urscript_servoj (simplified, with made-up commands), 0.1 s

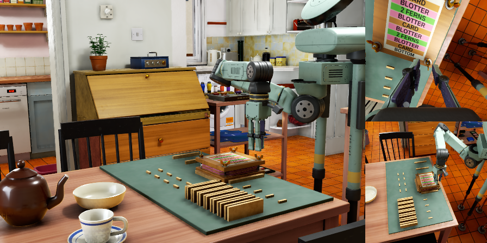R joints 36 109 -69 133 -63 91 -31, 485 189 872, 1 0 -100, -75 -66 -1, 27. Torso joints 545. Base. Camera 946 1600 1199, -14 -98 -16, -99 15 -2
servoj([0.6313, 1.9058, -1.2116, 2.3181, -1.0986, 1.5893, -0.5379])
rq_move(197)
set_torso([0.545])
set_base([0.000, 0.000, 0.0000])

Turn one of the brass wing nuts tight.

servoj([0.6331, 1.8981, -1.2192, 2.3344, -1.0986, 1.5817, -0.5275])
set_base([0.000, 0.000, 0.0002])
